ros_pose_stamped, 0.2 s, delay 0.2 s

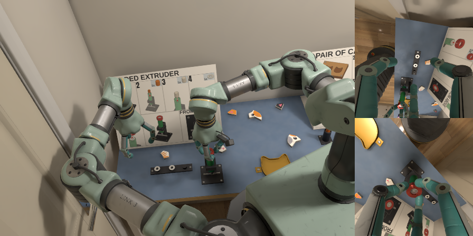R 473 35 155, -1 0 -100, 17 99 0, 26, tips 0 -20 146, 20 0 144, -10 20 145. L 594 243 210, 0 0 -100, 97 25 0, 79, tips 0 48 147, 41 -24 147, -41 -24 147. Base. Camera -168 318 1079, 66 -20 -73, -43 -89 -14
right_pose: {position: {x: 0.4729, y: 0.0354, z: 0.1547}, orientation: {x: -0.085, y: -0.996, z: -0.001, w: 0.005}}
right_gripper: {position: 0.0259}
right_thumb: {thumb_x: 0.0000, thumb_y: -0.0202, thumb_z: 0.1457}
right_index: {index_x: 0.0198, index_y: -0.0005, index_z: 0.1445}
right_middle: {middle_x: -0.0102, middle_y: 0.0205, middle_z: 0.1448}
left_pose: {position: {x: 0.5938, y: 0.2425, z: 0.2096}, orientation: {x: 0.614, y: 0.789, z: -0.001, w: 0.003}}
left_gripper: {position: 0.0795}
left_thumb: {thumb_x: 0.0000, thumb_y: 0.0478, thumb_z: 0.1468}
left_index: {index_x: 0.0414, index_y: -0.0240, index_z: 0.1467}
left_middle: {middle_x: -0.0411, middle_y: -0.0240, middle_z: 0.1466}
base: {forward: 0.0000, left: 0.0000, turn_left: 0.000}

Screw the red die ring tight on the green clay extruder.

right_pose: {position: {x: 0.4737, y: 0.0352, z: 0.1565}, orientation: {x: -0.158, y: -0.987, z: -0.002, w: 0.003}}
right_gripper: {position: 0.0092}
right_thumb: {thumb_x: 0.0000, thumb_y: 0.0054, thumb_z: 0.1311}
right_index: {index_x: -0.0125, index_y: 0.0045, index_z: 0.1297}
right_middle: {middle_x: 0.0058, middle_y: -0.0209, middle_z: 0.1208}
left_pose: {position: {x: 0.5940, y: 0.2428, z: 0.2092}, orientation: {x: 0.614, y: 0.789, z: -0.001, w: 0.002}}
left_gripper: {position: 0.0792}
left_thumb: {thumb_x: 0.0000, thumb_y: 0.0482, thumb_z: 0.1467}
left_index: {index_x: 0.0413, index_y: -0.0241, index_z: 0.1467}
left_middle: {middle_x: -0.0414, middle_y: -0.0242, middle_z: 0.1466}
base: {forward: 0.0000, left: 0.0001, turn_left: 0.000}
